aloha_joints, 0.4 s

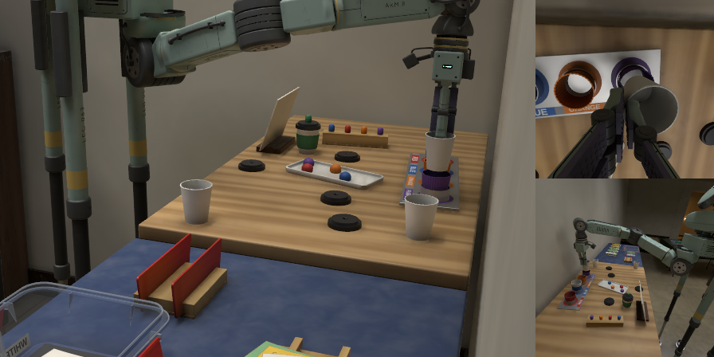R joints 36 108 -91 65 101 -100 29, 849 -51 135, 0 -12 -99, 0 -99 12, 1. Torso joints 599. Base. Camera 917 -1405 445, -28 91 -30, 95 30 3
[0.630, 1.883, -1.586, 1.143, 1.760, -1.743, 0.510, 0.01, 0.599, 0.000, 0.000, 0.000]

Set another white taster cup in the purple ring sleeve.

[0.643, 1.844, -1.594, 1.178, 1.733, -1.712, 0.528, 0.00, 0.599, 0.000, 0.000, 0.000]
